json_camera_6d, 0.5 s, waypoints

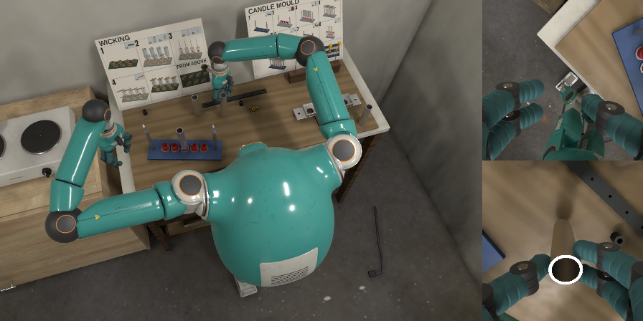R -71 -247 1474, 1 47 88, 51 -76 40, 17, tips 0 -17 145, 12 16 147, -12 17 147. L -384 -18 1231, 1 47 88, 51 -76 40, 31, tips 0 24 145, 12 -23 147, -12 -24 146. Base. Camera 2193, -2 -47 -88
{"right": {"position": [-0.071, -0.247, 1.474], "rotation": [-0.857, -0.449, 0.253, 0.515, -0.760, 0.396], "gripper": 0.017, "thumb": [0.000, -0.017, 0.145], "index": [0.012, 0.016, 0.147], "middle": [-0.012, 0.017, 0.147]}, "left": {"position": [-0.384, -0.018, 1.231], "rotation": [-0.857, -0.449, 0.251, 0.514, -0.758, 0.401], "gripper": 0.031, "thumb": [0.000, 0.024, 0.145], "index": [0.012, -0.023, 0.147], "middle": [-0.012, -0.024, 0.146]}, "base": [0.000, 0.000, 0.000]}

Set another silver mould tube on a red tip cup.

{"right": {"position": [-0.166, -0.158, 1.394], "rotation": [-0.858, -0.447, 0.254, 0.514, -0.762, 0.395], "gripper": 0.003, "thumb": [0.000, -0.004, 0.140], "index": [0.012, 0.007, 0.144], "middle": [-0.012, 0.007, 0.143]}, "left": {"position": [-0.385, -0.017, 1.231], "rotation": [-0.857, -0.449, 0.251, 0.514, -0.758, 0.401], "gripper": 0.031, "thumb": [0.000, 0.024, 0.145], "index": [0.012, -0.023, 0.147], "middle": [-0.012, -0.024, 0.147]}, "base": [0.000, 0.000, 0.000]}
